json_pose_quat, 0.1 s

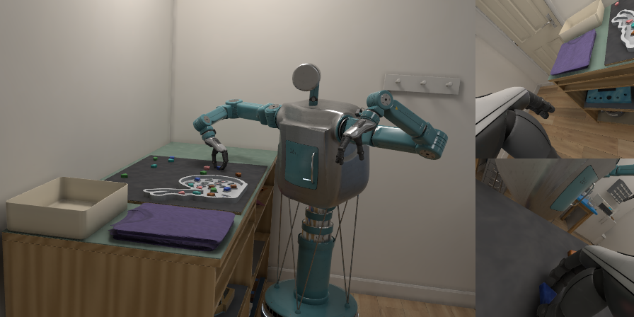R 331 -355 879, 0 1 -100, -21 98 0, 25, tips 15 27 125, 24 66 126, 7 66 125. L 369 441 1080, 0 0 -100, -100 0 0, 96, tips 15 12 123, 21 -106 124, 4 -106 125. Base. Camera 1696 1480 1406, -61 -76 -21, -79 62 5
{"right": {"position": [0.331, -0.355, 0.879], "rotation": [0.001, -0.106, 0.994, 0.002], "gripper": 0.025, "thumb": [0.015, 0.027, 0.125], "index": [0.024, 0.066, 0.126], "middle": [0.007, 0.066, 0.125]}, "left": {"position": [0.369, 0.441, 1.080], "rotation": [0.000, 0.707, -0.707, 0.000], "gripper": 0.096, "thumb": [0.015, 0.012, 0.123], "index": [0.021, -0.106, 0.124], "middle": [0.004, -0.106, 0.125]}, "base": [0.000, 0.000, 0.000]}

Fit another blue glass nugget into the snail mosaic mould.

{"right": {"position": [0.331, -0.355, 0.884], "gripper": 0.009, "thumb": [0.016, 0.031, 0.123], "index": [0.023, 0.064, 0.125], "middle": [0.007, 0.064, 0.124]}}
